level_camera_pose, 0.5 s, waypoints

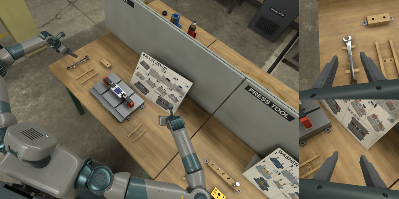R 208 1056 489, -4 85 53, 100 0 8, 60. L -474 1110 1015, 35 87 36, 71 0 -70, 60. Base. Camera 1239, 9 86 50, 99 -10 0
R552764372496585553600500508060 L381777504535587536571500430060 B500500500

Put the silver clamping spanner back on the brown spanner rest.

done
